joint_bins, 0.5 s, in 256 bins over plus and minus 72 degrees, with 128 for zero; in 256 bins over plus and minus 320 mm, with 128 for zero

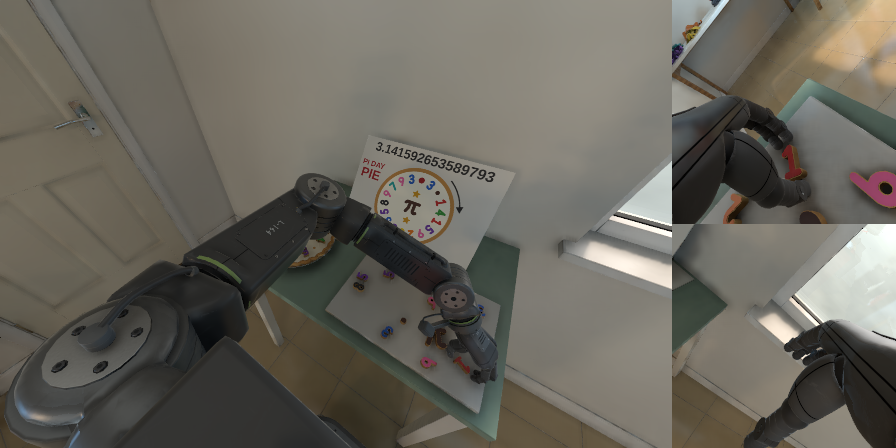R joints 140 67 -125 109 87 -66 41, 522 -319 328, 0 0 -100, 100 0 0, 81, tips 13 -10 103, 18 89 104, 3 90 105, -11 90 102, -24 88 86. L joints 81 15 -110 94 100 -35 -33, 400 -91 24, -1 0 -100, 21 98 0, 41, tips 13 -12 104, 20 -66 106, 5 -67 105, -8 -34 55, -18 -32 50. Torso joints 709. Base. Camera 122 45 583, 59 41 -69, 57 -82 0

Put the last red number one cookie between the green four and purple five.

128 128 128 128 128 128 128 255 128 128 128 128 128 128 128 128 128 128 128 128 128 128 128 128 129 128 128 128 128 128 132 128 128 128 128 128 128 128 128 128 128 128 128 128 128 128 128 128 128 128
